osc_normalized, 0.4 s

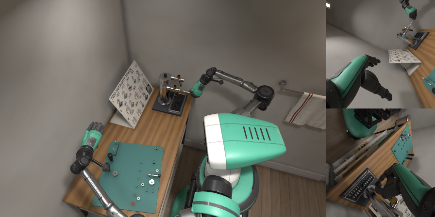R 275 -570 1000, 49 -39 -78, 4 91 -42, 5, tips 16 31 124, 16 58 126, 7 45 62, -10 43 56, -22 42 51. L 642 30 1162, 42 -50 -76, 14 86 -49, 96, tips 15 12 123, 21 -106 124, 4 -106 125, -13 -107 122, -28 -104 102. Base. Camera 169 501 2084, 18 -62 -76, -95 -30 2

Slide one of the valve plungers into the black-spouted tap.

[0.012, 0.000, -0.005, 0.000, 0.000, 0.000, 1.00, -0.006, -0.001, -0.004, -0.002, 0.006, 0.000, 0.000, 0.000, 0.000, 0.000, 0.000, 0.000, 0.000, 0.000, 0.000, 0.000, 0.000, 0.000, 0.000, 0.000, 0.000, -1.00, 0.000, 0.000, 0.000, 0.000, 0.000, 0.000, 0.000, 0.000, 0.000, 0.000, 0.000, 0.000, 0.000, 0.000, 0.000, 0.000, 0.000, 0.000]
